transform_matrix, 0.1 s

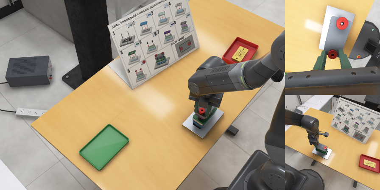R 400 -76 895, 0 0 -100, -93 -36 0, 32. Base. Camera 133 565 1863, 40 -45 -80, -75 -66 0
matrix: 0.359 -0.933 -0.002 0.400 -0.933 -0.359 -0.002 -0.076 0.001 0.003 -1.000 0.895; gripper: 0.032
base: 0.000 0.000 0.000

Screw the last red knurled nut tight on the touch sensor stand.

matrix: 0.755 -0.656 -0.002 0.400 -0.656 -0.755 -0.003 -0.077 0.001 0.003 -1.000 0.895
